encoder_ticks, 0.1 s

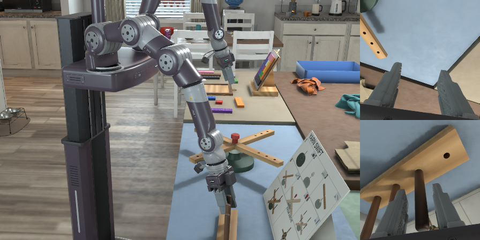R joints 16 76 29 51 -6 4 6, 551 -332 81, 31 -10 -94, 27 96 -1, 38. L joints 30 17 41 106 4 -3 -4, 388 377 309, 27 16 -95, -50 87 1, 54. Torso joints 923. Base. Camera 784 -1507 808, -30 89 -34, 95 32 0
2231,2915,2382,2632,1975,2092,2116,38,2389,2240,2516,3258,2096,2017,1998,54,923,0,0,2048

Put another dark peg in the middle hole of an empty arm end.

2232,2946,2361,2615,2002,2096,2088,38,2389,2240,2516,3257,2096,2017,1998,54,923,0,0,2048
